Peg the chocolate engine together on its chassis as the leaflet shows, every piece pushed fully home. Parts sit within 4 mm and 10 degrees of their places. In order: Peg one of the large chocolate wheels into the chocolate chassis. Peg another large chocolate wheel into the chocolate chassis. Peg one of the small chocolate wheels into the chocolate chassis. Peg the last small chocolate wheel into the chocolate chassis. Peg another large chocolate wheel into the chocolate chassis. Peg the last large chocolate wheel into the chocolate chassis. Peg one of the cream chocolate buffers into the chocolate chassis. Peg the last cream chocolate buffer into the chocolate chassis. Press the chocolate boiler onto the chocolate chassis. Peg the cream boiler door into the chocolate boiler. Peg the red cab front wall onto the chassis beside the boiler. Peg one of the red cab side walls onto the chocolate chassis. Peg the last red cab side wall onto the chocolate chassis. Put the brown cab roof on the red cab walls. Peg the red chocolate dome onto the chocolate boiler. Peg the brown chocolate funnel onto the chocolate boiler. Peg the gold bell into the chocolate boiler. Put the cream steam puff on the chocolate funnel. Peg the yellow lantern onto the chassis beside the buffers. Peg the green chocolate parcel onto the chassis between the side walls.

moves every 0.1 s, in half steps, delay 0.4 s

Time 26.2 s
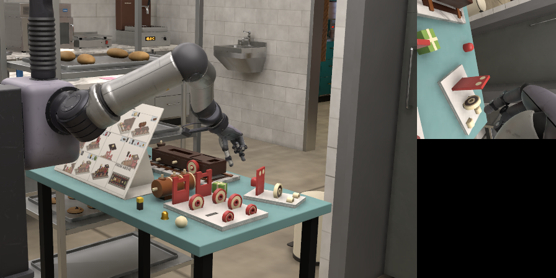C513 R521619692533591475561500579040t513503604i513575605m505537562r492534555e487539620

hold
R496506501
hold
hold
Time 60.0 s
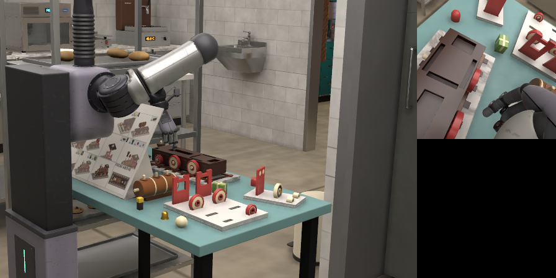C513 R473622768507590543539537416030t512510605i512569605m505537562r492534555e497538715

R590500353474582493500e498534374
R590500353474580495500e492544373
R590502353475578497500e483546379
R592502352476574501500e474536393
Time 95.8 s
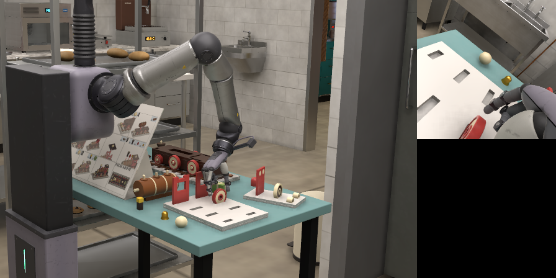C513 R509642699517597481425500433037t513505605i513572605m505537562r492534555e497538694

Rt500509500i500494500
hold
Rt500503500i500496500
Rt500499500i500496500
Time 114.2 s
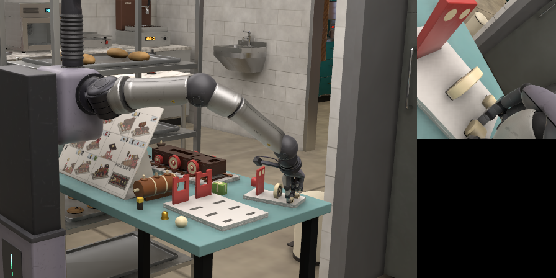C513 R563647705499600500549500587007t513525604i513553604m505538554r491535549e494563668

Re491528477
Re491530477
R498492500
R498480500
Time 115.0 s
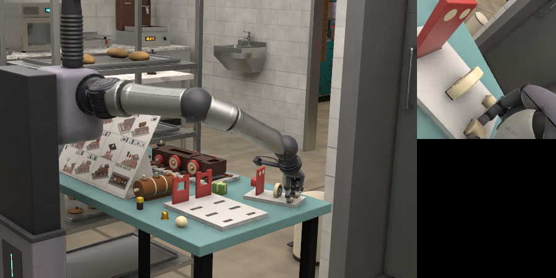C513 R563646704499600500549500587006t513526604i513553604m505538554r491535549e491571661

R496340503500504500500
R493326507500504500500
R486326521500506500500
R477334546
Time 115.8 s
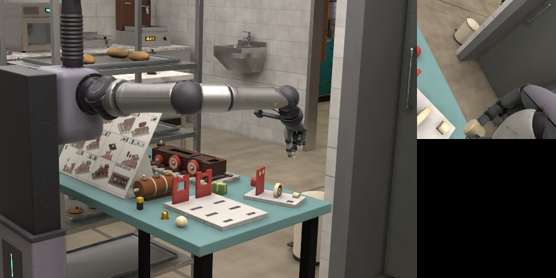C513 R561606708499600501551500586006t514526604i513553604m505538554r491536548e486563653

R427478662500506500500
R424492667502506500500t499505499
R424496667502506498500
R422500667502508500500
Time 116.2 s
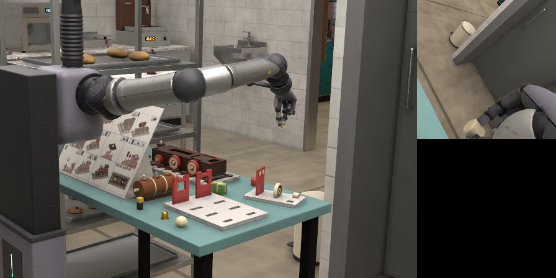C513 R553591727499600500554500584006t514526604i513553604m505538554r491536548e487555658

R424500667e509442613
R424500667500508500500e505450624
R422500667500508500500
R420500666502508500500
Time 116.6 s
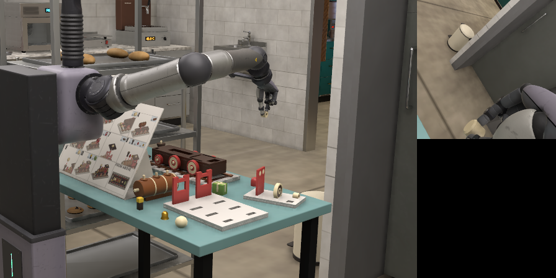C513 R542589754500600500557500582006t513526604i513553604m505538554r491536548e490545671

R413500661502506498500
R401498653502506498500e468472633
R384498638502506498500e458474621
R365500620502508500500e449472607
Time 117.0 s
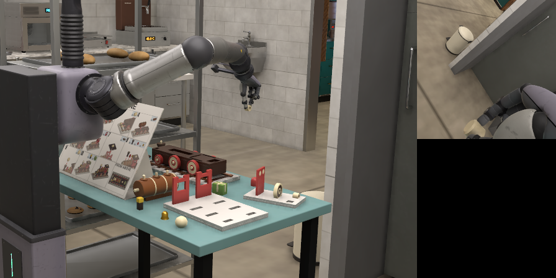C513 R531590780499600500561501579006t513526604i513553604m505538554r491536548e490537692

R348500597500508500500e439464590
R336498575500506500500e430458576
R327502554500506498500e425456562
R325506540502506498500e420458555
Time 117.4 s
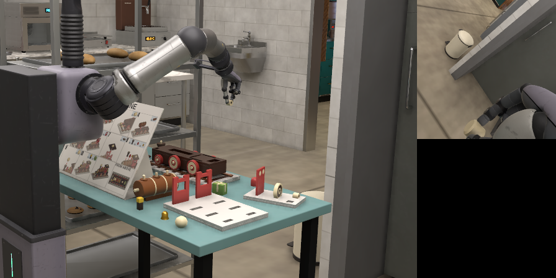C513 R514590804500600500564500577006t513526604i513553604m505538554r491536548e484532712

R326526530500506500500e418466556
R335552524500506500500e419478562
R359590519500506500500e427498570
R393624514500506500500e446524576
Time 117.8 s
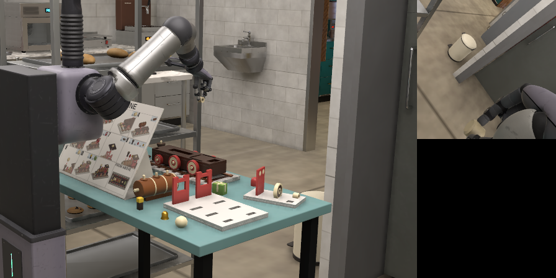C513 R484590815501600500567499574006t513526604i513553604m505538554r491536548e472526724

R428652509e461546579
R460666504500504500500e475564579
R480660502t501506498e498580570
R492638500e513582554
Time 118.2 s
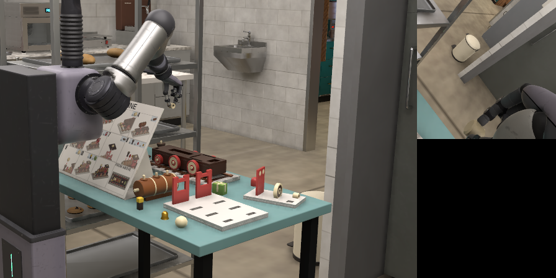C513 R462605819501600500569499572006t513526604i513553604m505538554r491536548e461524735

R496608499500502502500e526578537
R498580498e526564525
R498552498e518546517
R498528498
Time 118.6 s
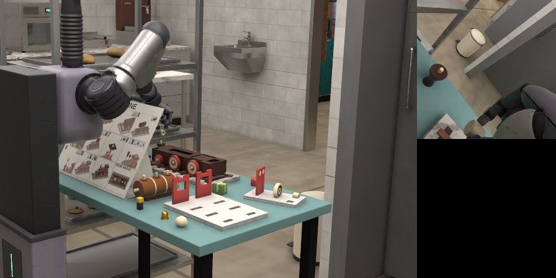C513 R459627819501600499570499571006t513527604i513553604m505538554r491536548e459535746

R498512498
hold
hold
hold
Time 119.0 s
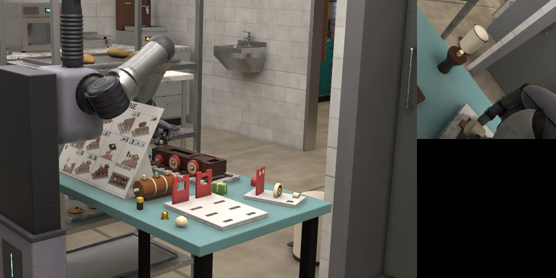C513 R459638819500600499571500570006t513527604i513553604m505538554r491536548e462544749

hold
hold
R500500498
R502500498
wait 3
R497496496500500498500
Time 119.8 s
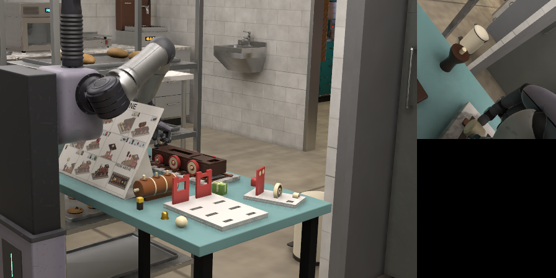C513 R459639819500600500571500570006t513527604i513553604m505538554r491536548e462544750

R497496495
R494494493500498498500
hold
R497496496
hold
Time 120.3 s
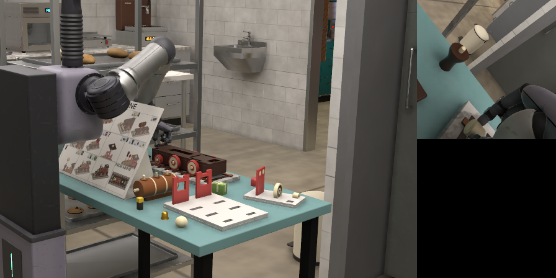C513 R459638818501600499571500570006t513527604i513553604m505538554r491536548e462544749

hold
R500498498
R501498496500498500500
R503498493
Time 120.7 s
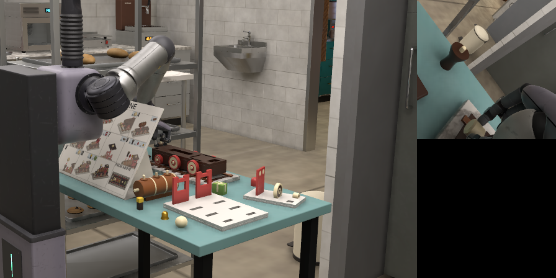C513 R459638818501600499570499571006t513527604i513553604m505538554r491536548e462543749

R505498493
R506500491
R508500490
hold
R503498495
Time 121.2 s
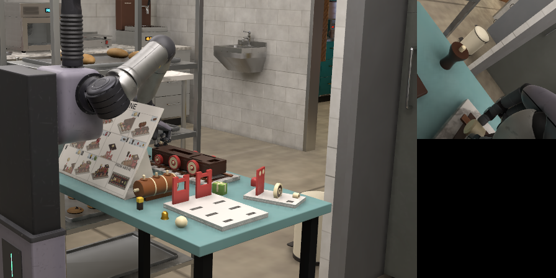C513 R459638817501600499570499572006t513527604i513553604m505538554r491536548e463543749

hold
hold
hold
R500500498
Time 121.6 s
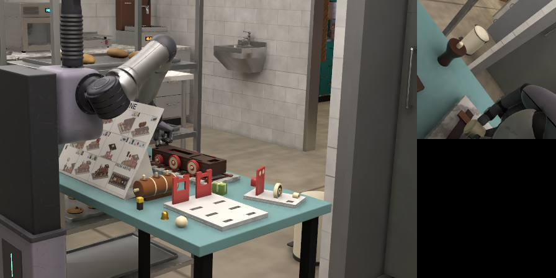C513 R460638816501600499570500572006t513527604i513553604m505538554r491536548e463542748

R503500495
R508500490
R512498487
hold
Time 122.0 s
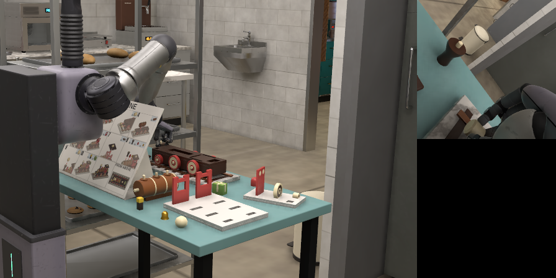C513 R460638816501600499570500572006t513527604i513553604m505538554r491536548e463542748

R505498493
hold
R502498498t500503499i500496500
R500498500t500501500i500499500
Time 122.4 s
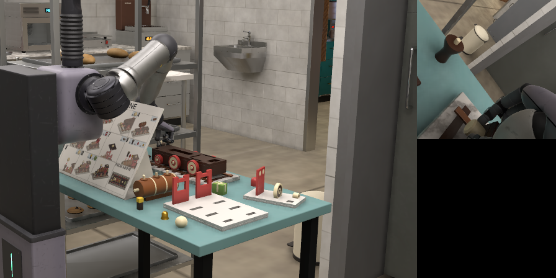C513 R462638814501600499570500572005t514527604i513553604m505538554r491536548e464542747

Rt500499500i500501500
R498500500t499498500i500502499
Rt499497500i500503500
Rt499497500i500503500
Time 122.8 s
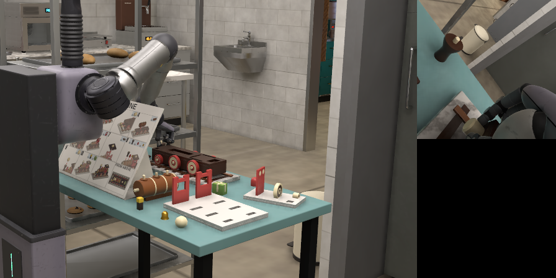C513 R462638814501600499570500572006t515527604i513554605m505538554r491536548e464541747

Rt500497500i500501500
Rt500497500
hold
Rt500499500
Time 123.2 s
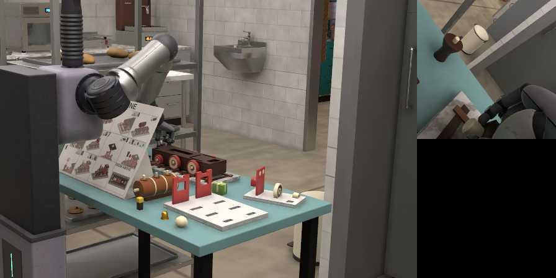C513 R462638814501600499570500572010t514524604i513557605m505538554r491536548e464542747

hold
hold
R498476500t500501500
R500448498t500499500i500501500
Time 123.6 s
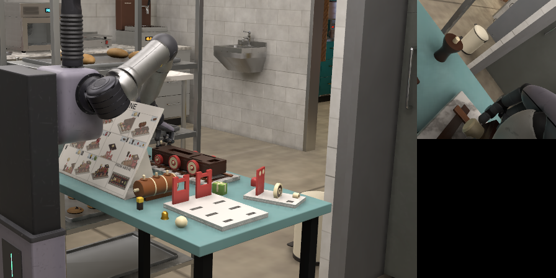C513 R462638814501600499570500572013t514522604i513557604m505538554r491536548e464542747

R503408495t500498500m500500501r500500501e506446458
R510376488500498500500t499496500i500503500m500499504r500499504e512432438
R530360467500496500500i500503501m500499506r500498505e525424411
R554360446m500499505r500498505e536426388
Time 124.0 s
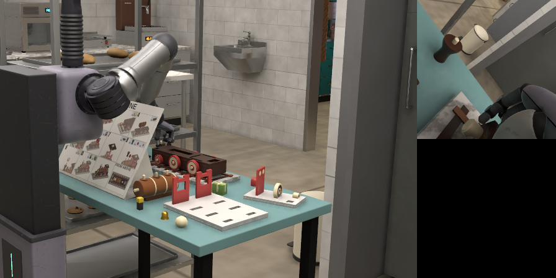C513 R462635815501600499570499572012t514522604i513557604m505538554r491536548e464540746

R583386419500494500500t499499501i499502501m500500504e549440369
R604416399500494500500t499499501r500500502e558458357
R619452385500492500500e563480352
R626476378498492500500r500500501e561500351
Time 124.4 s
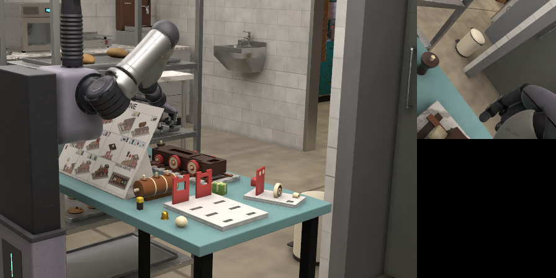C513 R466615811502600500569499573017t514518604i513560605m505536560r492534553e467528733

R627490376498492502500e555516352
R627498376498492502500e549530351
R627498376500492500500e539542353
R629500375500490500500e530552357
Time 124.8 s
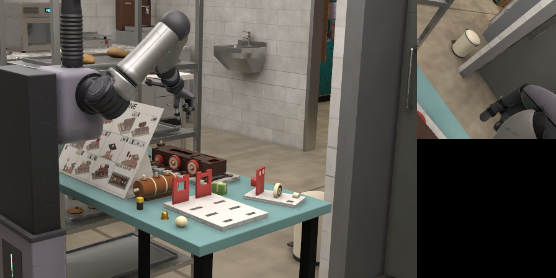C513 R484604793502600500566499575019t513517605i512562606m505537562r492534555e477523710

R627500376500490500500e523564363
R629500375498490500500e516574372
R630500377498490500500e511582385
R630500377498490500500e506586401
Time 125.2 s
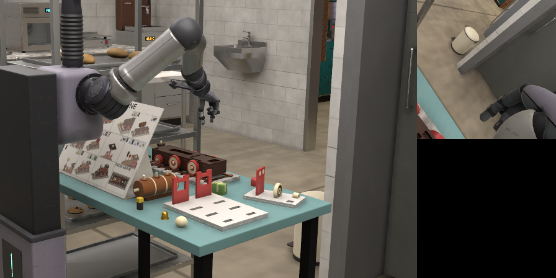C513 R505604773501600500562499578019t513517605i512562606m505537562r492534555e484529686

R629502375500490498500e504586420
R629502375500490498500e501578436
R629504375500492498500e501566457
R628510378498492500500e508556480
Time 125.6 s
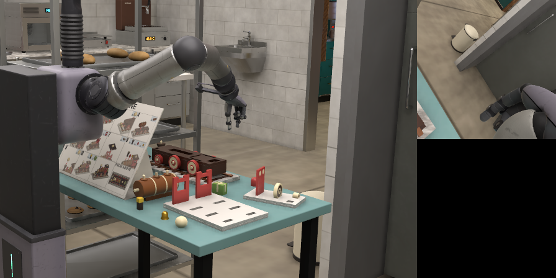C513 R527604753500600500558500581019t513517605i512562606m505537562r492534555e486542667

R624532380498492500500e512542500
R616558388500492498500e522540516
R596596409500492498500e526540529
R573624430e530546537
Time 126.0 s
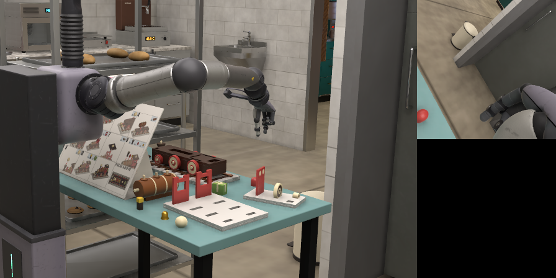C513 R548604733500600500554500584019t513517605i512562606m505537562r492534555e486553659

R546630456500496498500e528550535
R526620476499496496500
R510596490
R501570496
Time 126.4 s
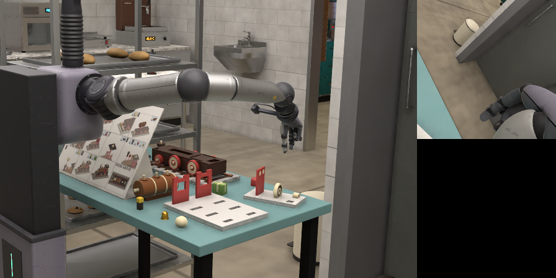C513 R564617717499600501551500586019t513517605i512562606m505537562r492534555e490560662

R498542498
hold
R498506500500500500500
hold
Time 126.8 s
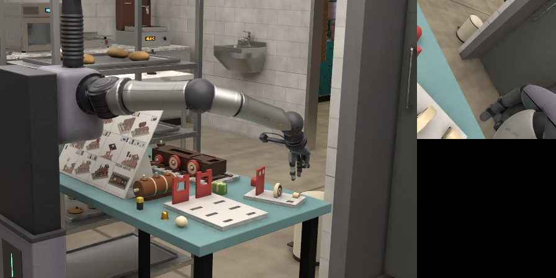C513 R568636714500600500549500587019t513517605i512562606m505537562r492534555e493566666

hold
hold
hold
hold
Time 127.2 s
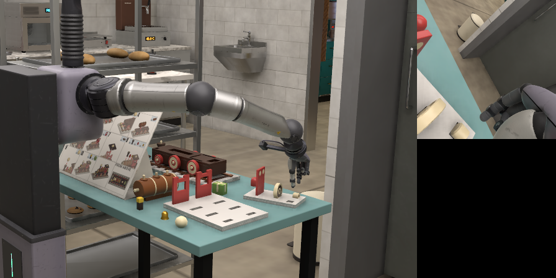C513 R568637714500600500549500587019t513517605i512562606m505537562r492534555e494567667

R496498503
R496496503
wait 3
R501502504500500502500
R504506507500502502500
R504516507
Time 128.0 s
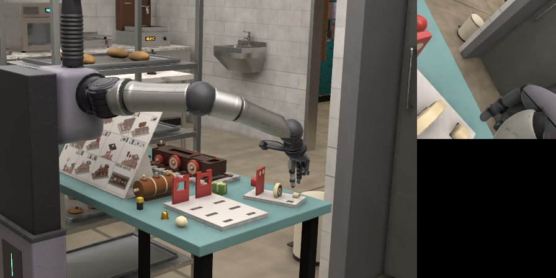C513 R568637714500600500549500587019t513517605i512562606m505537562r492534555e494567667

R501526506
R500534502
R498538500t500503499i500497499
R498534500t500502500i500498500
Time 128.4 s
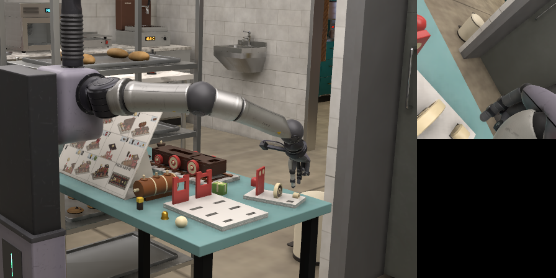C513 R568639715499600500550500587019t513517605i512562606m505537562r492534555e494568669

R498528500i500498500
hold
hold
hold
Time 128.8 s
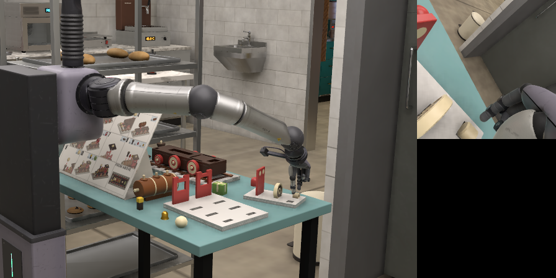C513 R568645715499600500550500587016t513519605i512560605m505537562r492534555e495571671

Rt500505500i500495500
Rt500506500i500494500
Ri500494500
Rt500506500i501494500
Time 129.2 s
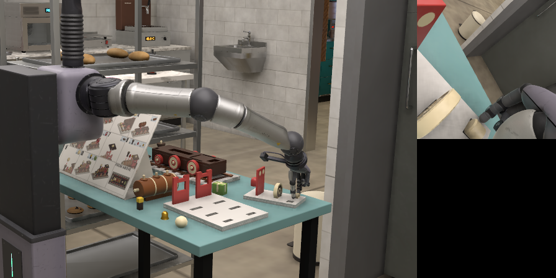C513 R568646715499600500550500587016t513519605i513559606m505537562r492534555e496572671

Rt500503499i501495499
Rt500506498i501492497m500500498r500500498
Rm500500497
Rt500508498i501491498r500500497
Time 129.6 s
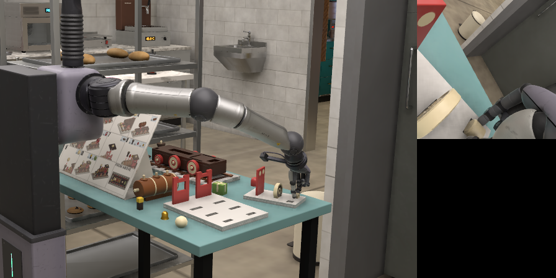C513 R568646715499600500550500587007t513526605i513554606m505537562r492534555e496572671

Rm500500497
Rr500500498
Rm500500497r500500498
hold
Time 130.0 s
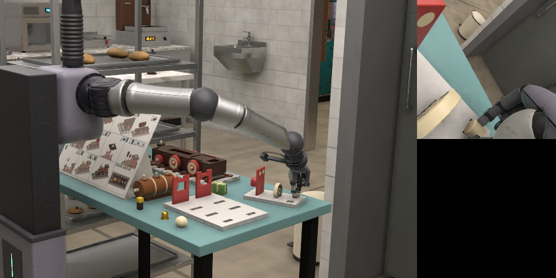C513 R568646715499600500550500587006t513526604i513553605m506537559r492534553e496572672

Rt501507498m500500497r500501498
hold
R496488501
R496474501
R496452501m500501500r500501499
R496428503
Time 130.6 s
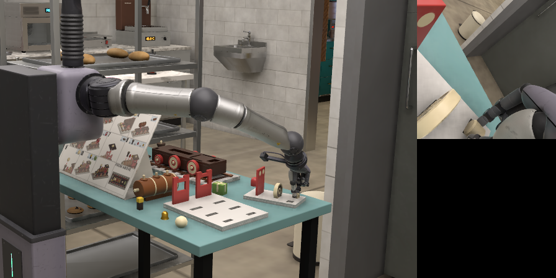C513 R568646715499600500550500587005t513527604i513553606m506537555r492534550e496572671

R488398509500502500500
R473372520
R445368542500504502500e469446449
R417380562500506502500e464452446
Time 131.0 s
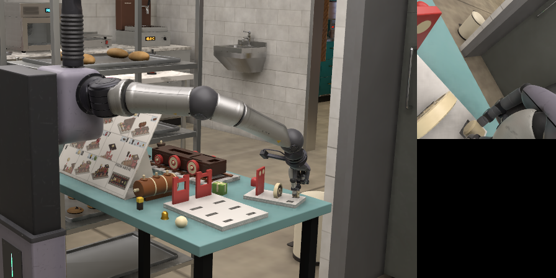C513 R568642715499600500550500587005t513527604i513552606m506537554r492535549e495569670

R393412583500508500500e466458454
R375442597500508498500
R367468607502508500500
R361484610502508500500
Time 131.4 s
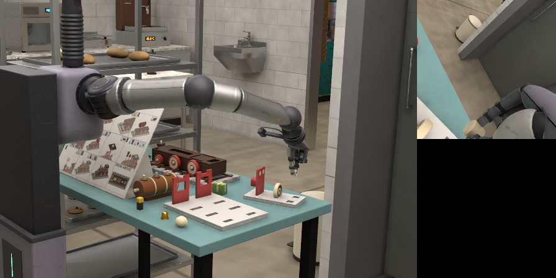C513 R564623719499600501551500586006t513527604i513552606m506538554r492536548e490560662

R360494611502508500500e491428535
R357498609500510500500e493418557
R357500609502510502500e495416577
R357500609502510502500e496422591
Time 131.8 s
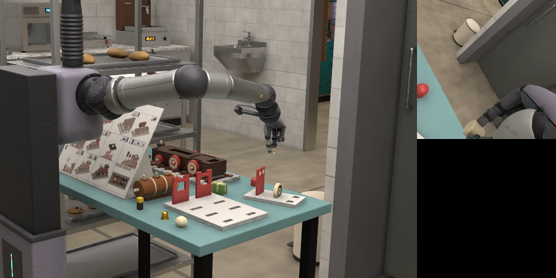C513 R542614737500600501555500583006t513527604i513552606m506538554r492536548e487552660

R357502609502510502500e498438600
R358500611502510502500e500452608
R360500611502510502500e498462619
R360500611502510502500e492468628
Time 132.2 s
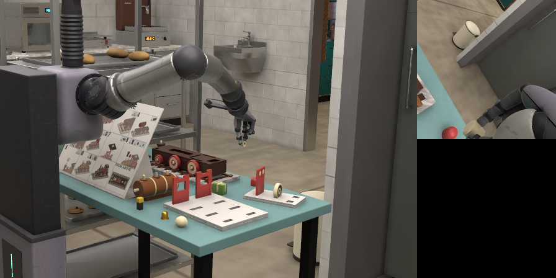C513 R520614754500600500560499580006t513527604i513552606m506538554r492536548e486538671

R358500611502510502500e484474638
R358500611502510500500e473478645
R357500609502508500500
R357502609502508500500
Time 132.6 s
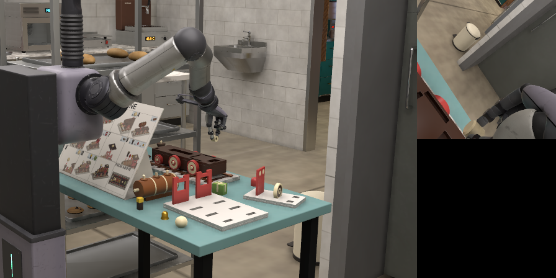C513 R501614770500600501563499577006t513527604i513552606m506538554r492536548e485531689

R357510609500508500500
R361524606500508502500
R373554598500506502500t499497501i499504501m500499505r500499505e433542639
R390582582e439562629
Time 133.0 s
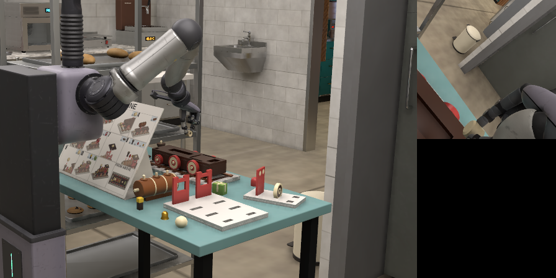C513 R479614788501600501567499574006t513527604i513552606m506538554r492536548e480527713

R424598557502504500500r500499505e456570603
R455600532r500499503
R480584512m500500502r500499502
R493564504
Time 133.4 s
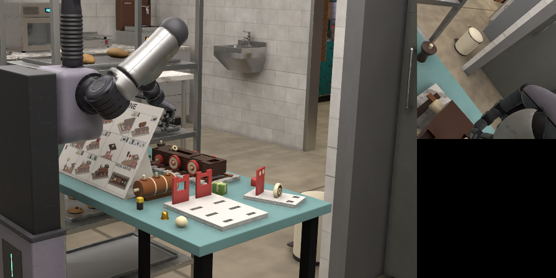C513 R456621806501600500571499571000t513530604i513549605m506537558r492535552e469532736

R496540501
Rm499500502
hold
hold
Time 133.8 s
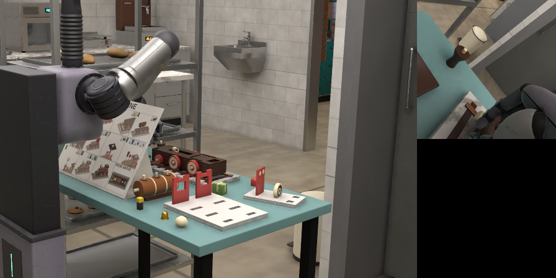C513 R451634810501600501572499570002t513529604i513550605m506537560r492534555e465541746

hold
R500498498
hold
R500490498
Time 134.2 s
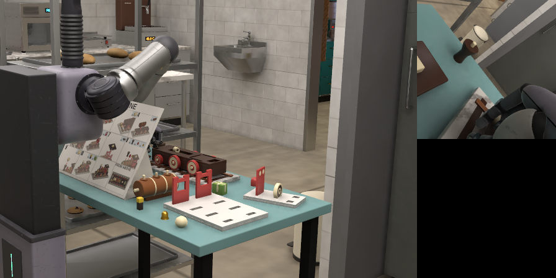C513 R450638810501600502571498570002t513529604i513550605m505537562r492533555e465543747

R500474498
R509454494500502500500t500491500i499509500
R526434486500504500500t500489500i499511500
R553426471498510500500
R584430452498518500500i500505500e544452426
R602442442498522500500e549462418
